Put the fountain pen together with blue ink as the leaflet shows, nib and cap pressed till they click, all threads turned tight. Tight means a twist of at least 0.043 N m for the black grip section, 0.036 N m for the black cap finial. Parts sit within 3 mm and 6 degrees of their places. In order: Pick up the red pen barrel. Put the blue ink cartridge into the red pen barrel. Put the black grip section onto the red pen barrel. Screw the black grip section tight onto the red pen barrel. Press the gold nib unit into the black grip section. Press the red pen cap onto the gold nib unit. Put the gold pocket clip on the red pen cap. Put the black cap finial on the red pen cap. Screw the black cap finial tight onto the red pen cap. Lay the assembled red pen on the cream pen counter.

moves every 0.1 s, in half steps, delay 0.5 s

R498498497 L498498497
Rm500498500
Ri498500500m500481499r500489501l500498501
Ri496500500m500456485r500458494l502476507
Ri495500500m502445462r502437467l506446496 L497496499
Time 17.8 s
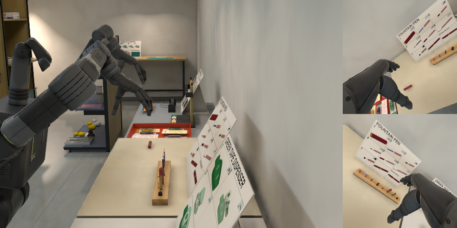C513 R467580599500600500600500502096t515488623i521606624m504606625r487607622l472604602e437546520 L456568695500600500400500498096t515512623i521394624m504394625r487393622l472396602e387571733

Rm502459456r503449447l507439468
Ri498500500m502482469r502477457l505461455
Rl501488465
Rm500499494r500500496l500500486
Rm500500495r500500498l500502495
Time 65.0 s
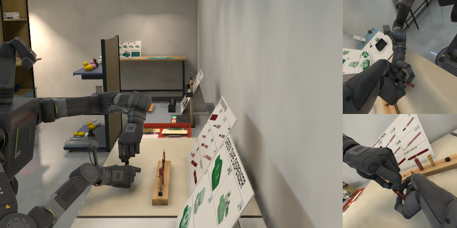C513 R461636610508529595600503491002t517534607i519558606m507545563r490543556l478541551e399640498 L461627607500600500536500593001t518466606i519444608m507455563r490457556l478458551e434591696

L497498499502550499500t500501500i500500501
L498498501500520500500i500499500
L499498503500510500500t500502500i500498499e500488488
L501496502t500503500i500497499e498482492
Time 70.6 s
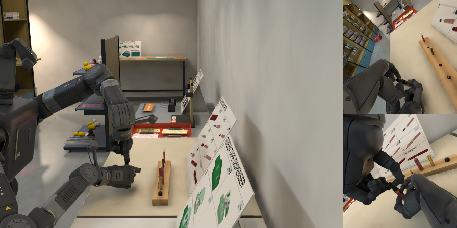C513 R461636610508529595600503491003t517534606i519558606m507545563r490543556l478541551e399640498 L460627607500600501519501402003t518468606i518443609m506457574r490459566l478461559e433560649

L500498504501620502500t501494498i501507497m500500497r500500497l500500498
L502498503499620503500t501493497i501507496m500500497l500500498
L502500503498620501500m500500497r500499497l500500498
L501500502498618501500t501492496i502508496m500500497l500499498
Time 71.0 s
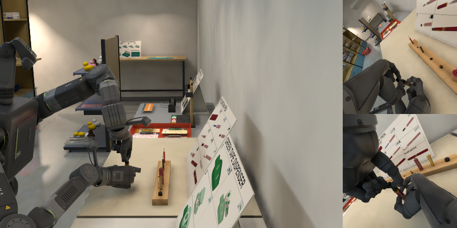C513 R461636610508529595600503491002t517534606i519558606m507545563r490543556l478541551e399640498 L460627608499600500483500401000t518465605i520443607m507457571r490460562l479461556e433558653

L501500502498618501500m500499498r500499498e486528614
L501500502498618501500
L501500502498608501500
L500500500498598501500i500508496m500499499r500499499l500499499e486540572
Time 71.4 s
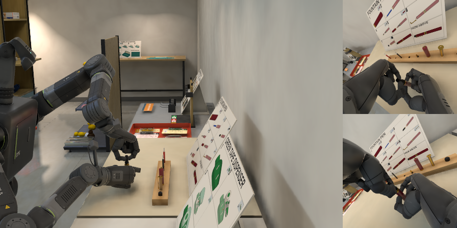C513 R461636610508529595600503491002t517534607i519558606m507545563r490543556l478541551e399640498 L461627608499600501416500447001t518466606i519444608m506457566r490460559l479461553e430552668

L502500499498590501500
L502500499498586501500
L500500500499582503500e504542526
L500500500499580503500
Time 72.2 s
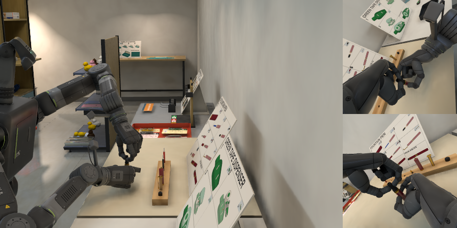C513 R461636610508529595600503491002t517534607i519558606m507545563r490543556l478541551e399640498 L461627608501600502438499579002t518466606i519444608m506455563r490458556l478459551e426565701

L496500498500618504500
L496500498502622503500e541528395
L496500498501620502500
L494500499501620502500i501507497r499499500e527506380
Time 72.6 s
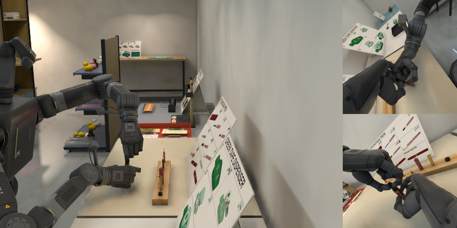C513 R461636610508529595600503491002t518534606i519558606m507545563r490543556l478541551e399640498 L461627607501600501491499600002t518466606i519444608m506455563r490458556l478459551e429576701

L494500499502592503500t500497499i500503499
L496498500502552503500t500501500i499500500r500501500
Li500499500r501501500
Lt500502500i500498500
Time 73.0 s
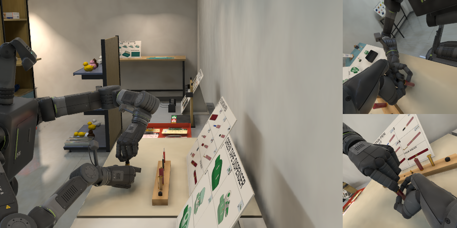C513 R461636610508529595600503491002t518534606i519558606m507545563r490543556l478541551e399640498 L461627607501600501563499578002t518466606i519444608m506455563r490458556l478459551e437584687

L499498503502470499500t500503500i501498499
L500498500502428499500t500504500i500496499e490498565
L502498503500396500500i500496500m500500501
L500498504500386500500t499500500i499496500m500501504r500501502l500500502e473488606
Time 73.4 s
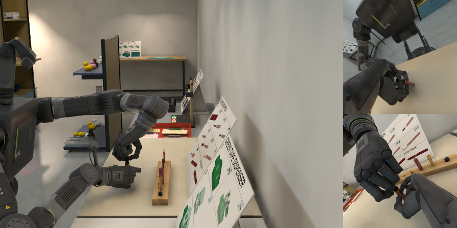C513 R461636610508529595600503491002t518534606i519558606m507545563r490543556l478541551e399640498 L461627606500600500596500526002t518466606i519443608m506455563r490458556l478459551e441585670

L500498504500386500500m500502507r499501506l500501503
L499496503499388498500m500502507r499501505l501502506e460468592
L499498503499390498500m500500506l500501503
L499496503499396498500m500499504r500500502e459436556
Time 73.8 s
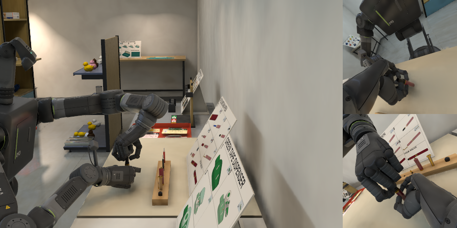C513 R461636610508529595600503491002t518534606i519558606m507545563r490543556l478541551e399640498 L461627606500600501589499545007t518470606i519441608m506455563r491458556l478459551e440585675

L498498504497402499500m500499503r500500502l500500502e462420533
L498496504499412498500r500500502
L497498502499418498500r500500502
L498498501499422498500r500500502l500500502
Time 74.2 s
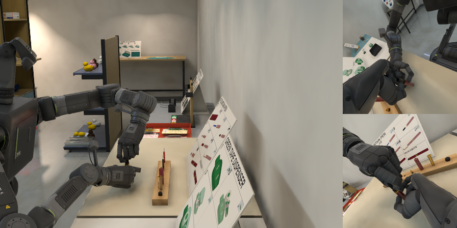C513 R461636610508529595600503491002t518534606i519558606m507545563r490543556l478541551e399640498 L461627607500600502542499591008t517470606i518437608m506457568r490459560l478459553e434582694

L497498502500422500500r500500502e490450473
L497498502500422500500e508488474
L498498501502412499500l501500501e524512467
L498500501502398499500
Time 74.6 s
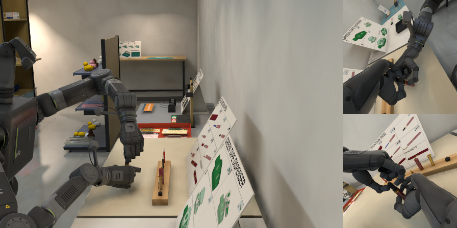C513 R461636610508529595600503491002t518534606i519558606m507545563r490543556l478541551e399640498 L461627608499600501467499594009t517470606i518437608m506456574r490460563l478460557e427567702

L498498501501390497500
L496496500501386497500e519466397
L496496500502386499500
L496496500502386499500e512480389
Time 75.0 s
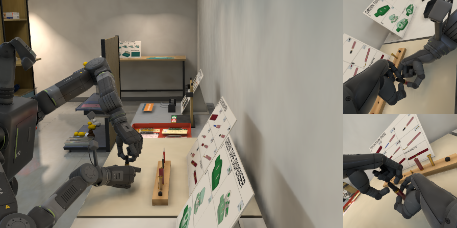C513 R461636610508529595600503491002t518534606i519558606m507545563r490543556l478541551e399640498 L461627608499600501424499564009t517470606i518436608m506456574r490460566l478460559e424558698

L494500499502386499500
L494498499502386499500e506498398
L494500499501386502500e504506411
L494498499501386502500
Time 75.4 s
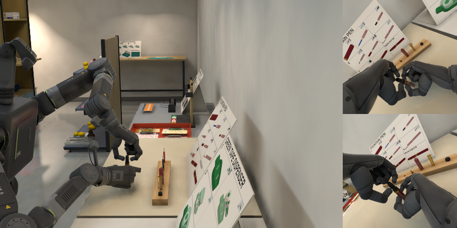C513 R461636610508529595600503491002t518534606i519558606m507545563r490543556l478541551e399640498 L461627608499600500400499498009t517470606i518436608m506456574r490460566l479460559e429556683

L494500499500386500500e523556449
L496500500500388500500e519550458
L498500501500414500500e505522466
L498494501500456500500
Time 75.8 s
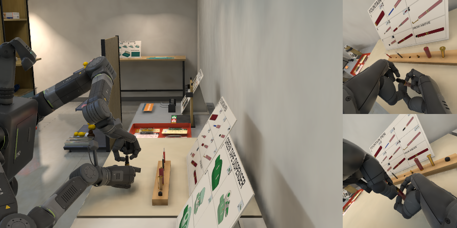C513 R461636610508529595600503491002t518534606i519558606m507545563r490543556l478541551e399640498 L460627608500600500430500428009t517470606i518436608m506456574r490460566l479460559e431554663

Ri503481487 L496498500500488500500
hold
hold
L501498502498496501500t500497500i500503500e497494495
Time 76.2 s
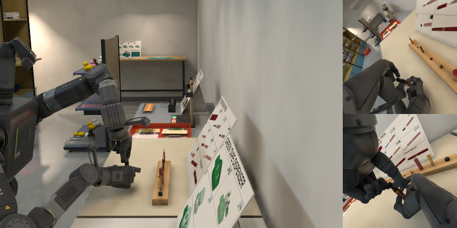C513 R461636610508529595600503491002t518534606i519558606m507545563r490543556l478541551e399640498 L460628607500600500501500400009t517470606i518436608m506456574r490460566l479460559e434561652

L501498502499494503500t500495500i500505500
hold
L497500502499502503500i500505500e504508502
L499498503500506500500t500502500i500502500e505510509
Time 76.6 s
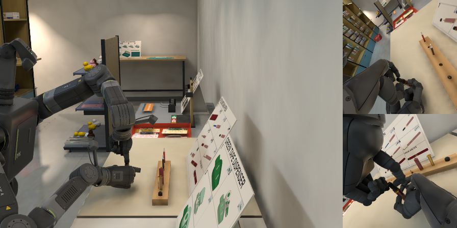C513 R461636610508529595600503491002t518534606i519558607m507545563r490543556l478541551e399640498 L460627607500600501521501402009t517470606i518436608m506456574r490460566l479460559e434560649

L499500503500510500500t500501499i500502499e508516509
L499500503499514498500t501497497i501504497m500500497r500500497l500500498e508514509
L498500504498524501500t501494497i501506496e507510515
L499496503497558499500m500500497r500500497l501500497
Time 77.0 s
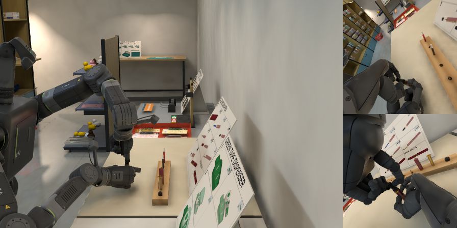C513 R461636610508529595600503491002t518534606i519558607m507545563r490543556l478541551e399640498 L460627607498600501523501403003t517466606i518440608m506456574r490460566l479460559e433560648

L498498504497594499500t500493497i501507497m500500497r500500497e483454527
L499498506497616499500m500500497l501499498
L500496504500620500500m500500497r500500497l500500498e483458560
L502498503498620501500m500500497r500500497l500500498
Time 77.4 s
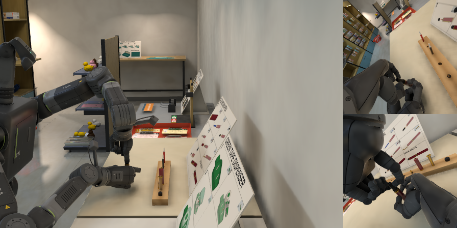C513 R461636610508529595600503491002t518534606i519558607m507545563r490543556l478541551e399640498 L460627607498600500517501401002t517466606i518442607m507456573r490460565l479460559e435562650

L502498503498620501500m500500497l500500498
L502498503497620499500m500500497r500499497l500499498
L501498502497620499500
L500498500497618502500m500499498l500499498e484528615
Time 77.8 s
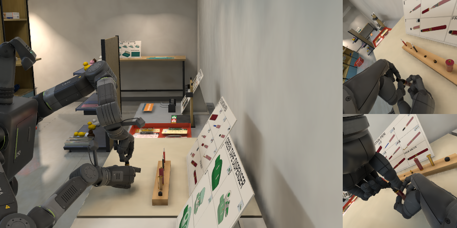C513 R461636610508529595600503491002t518534606i519558607m507545563r490543556l478541551e399640498 L460627608498600500463499407001t518465606i519443607m507456569r490460562l479460556e432556656

L500500500497616502500
L500500500496610500500r500499499
L501500502496602500500e484544573
L503498501497594502500
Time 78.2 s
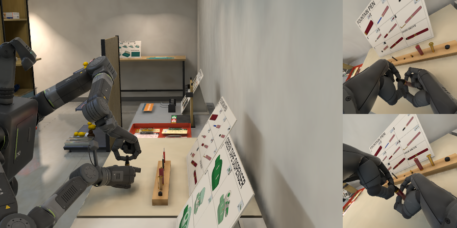C513 R461636610508529595600503491002t518534606i519558607m507545563r490543556l478541551e399640498 L461627608498600501411498455001t518465606i519443607m507456566r490460559l479460554e431554674

L502498499498588501500r499499499
L501500497497584502500
L499498498497582502500e511546507
L499498498498586501500
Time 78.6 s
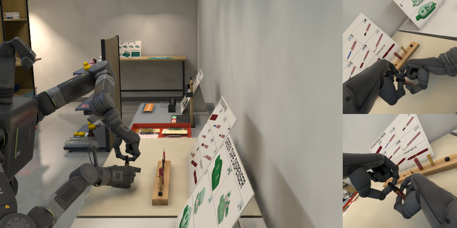C513 R461636610508529595600503491002t518534606i519558607m507545563r490543556l478541551e398640498 L461627608498600501406498535002t518465606i518443607m507455563r490459557l478459552e428562695

L499498498497590499500
L498498497497602499500e536560455
L498498497497612499500
L496498498498620501500e541532409
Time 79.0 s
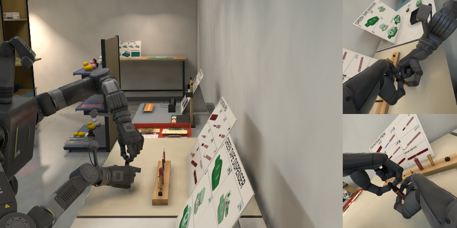C513 R461636610508529595600503491002t518534606i519558607m507545563r490543556l478541551e398639498 L461627608498600501451498587002t517465606i518443607m507455563r490458556l478459551e427570703

L496498498498620501500
L496498498500622500500
L494498499500616500500t500494498i501506497e523502385
L496498500500584500500t500498499i500502499
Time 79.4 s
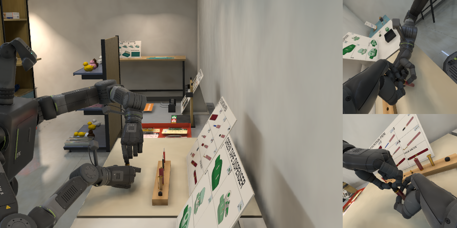C513 R461636610508529595600503491002t518534606i519558607m507545563r490543556l478541551e399640498 L461627607498600500511500599002t517465606i518443607m507455563r490458556l478459551e432581699

L498498501502544499500t500501500i500499500
L499498503503514498500t500501500
L499498503503500498500t500502500i500498500
L499498503502462499500t500503501i500498500
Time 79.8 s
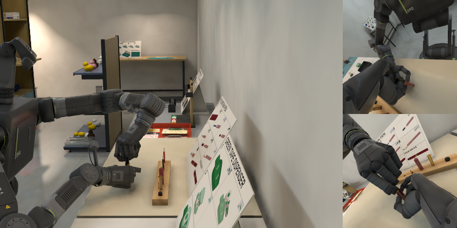C513 R461636610508529595600503491002t518534606i519558607m507545563r490543556l478541551e399640498 L461627607498600499580502560002t518465606i518443607m507455563r490458556l478459551e439587680

L501500502502420499500t500504501i500497500e489500577
L501498506502392499500t500502500i499496500m500500501r500500501l500500501
L501498506502386499500m500501505r500500503e471488607
L500496504502384499500m500500506r500501504l501502505
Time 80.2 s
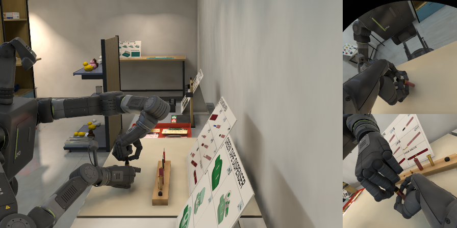C513 R461636610508529595600503491002t518534606i519558607m507545563r490543556l478541551e399640498 L461627606498600500597502525003t518466606i518442608m507455563r490458556l478459551e441586669

L499498503500386500500m500500506r500502507l500501503e461468590
L499498503500390500500m500500506r500500504l501503504
L499498503499396498500r500499503l501502503e461436555
L499496503499404498500m500501503r500500502l501501503
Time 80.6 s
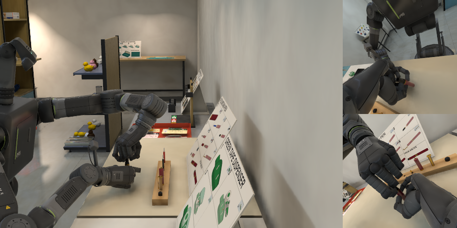C513 R461636610508529595600503491002t518534606i519558607m507545563r490543556l478541551e399640498 L461628607499600501577501564009t518470607i518438608m507455563r490458556l478459551e439586681

L498496504499412498500r500501503e470420512
L498498504500418500500
L497498502502420499500l500499501
L497502502503420501500e498462473
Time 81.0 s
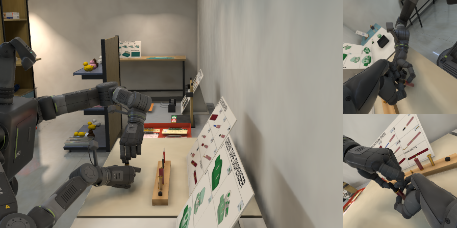C513 R461636610508529595600503491002t518534606i519558607m507545563r490543556l478541551e399640498 L461628607498600501511499599009t518470606i518436608m507456571r490459563l478460556e432580698

L498498501502416499500e514498473
L498498501502404499500e527510456
L498494501502394499500
L496496500502388499500e524470408
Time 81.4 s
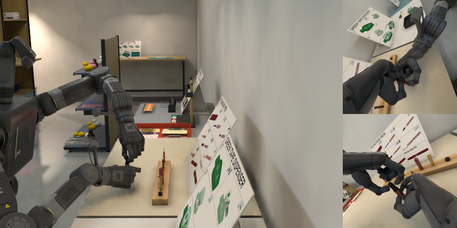C513 R461636610508530595600503491002t518534606i519558607m507545563r490543556l478541551e398639498 L462627608498600500451499587009t518470606i518436608m507457574r490459565l479462558e426565702

L494496499502388499500
L496498500504386500500e518476391
L496498500503386501500
L496498500503384501500e506486391
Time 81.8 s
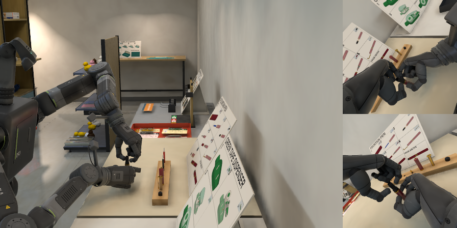C513 R461636610508529595600503491002t518534606i519558607m507545563r490543556l478541551e399640498 L461628608498600501416498554009t518470606i518436608m507457574r490459566l478461559e427562696

L493498500503384501500
L494496499504386502500e502504407
L493500497503388501500
L496498498503390501500e524560455
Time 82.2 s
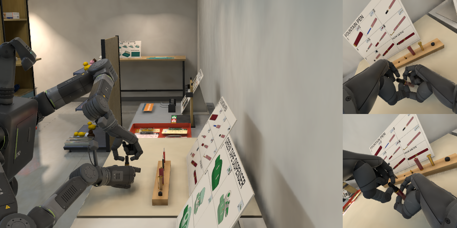C513 R461636610508529595600503491002t518534606i519558607m507545563r490543556l478541551e399640498 L461627608498600499404498472009t518470606i518436608m507457574r490459566l478461559e431557677

Re499502498 L496500500503396501500e516548465
L498500504501430502500e503516475
L498496501500468500500
hold
